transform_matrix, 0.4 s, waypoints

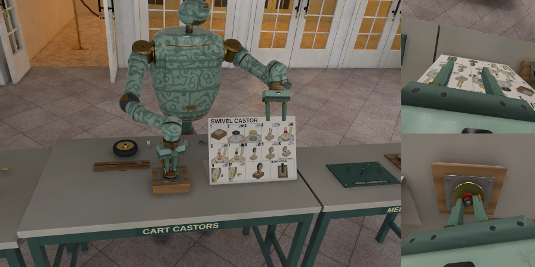R 546 -203 91, -2 -1 -100, 16 -99 1, 21. L 568 259 300, 49 -10 -87, -19 -98 0, 60. Base. Camera 1600 -437 902, -82 28 -50, 29 95 6
right matrix: 0.987 0.156 -0.024 0.546 0.156 -0.988 -0.014 -0.203 -0.026 0.011 -1.000 0.091; gripper: 0.021
left matrix: 0.850 -0.189 0.492 0.568 -0.162 -0.982 -0.097 0.259 0.501 0.002 -0.865 0.300; gripper: 0.060
base: 0.000 0.000 0.000

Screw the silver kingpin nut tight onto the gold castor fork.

right matrix: 0.903 0.428 -0.026 0.546 0.428 -0.904 -0.006 -0.202 -0.026 -0.006 -1.000 0.089; gripper: 0.022
left matrix: 0.850 -0.189 0.492 0.569 -0.162 -0.982 -0.097 0.260 0.501 0.003 -0.865 0.300
